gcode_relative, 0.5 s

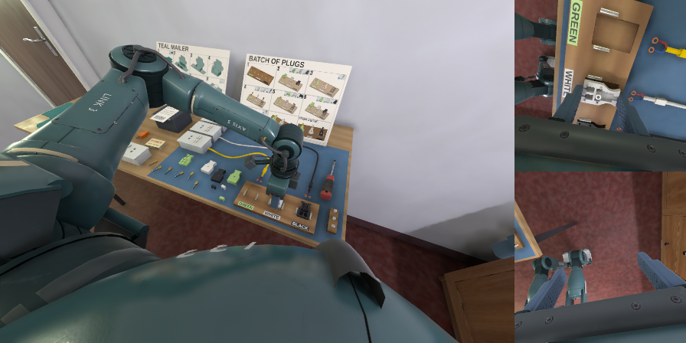R 329 -350 201, 0 0 -100, 0 -100 0, 110. L 391 84 40, 0 1 -100, 100 1 0, 53. Base. Head 23 49. Camera 101 30 480, 61 26 -75, 39 -92 0

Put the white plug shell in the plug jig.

T2 G91 G1 X0.1 Y-0.1 Z-13.0 A0.4 B-0.2 C0.0 S43.8
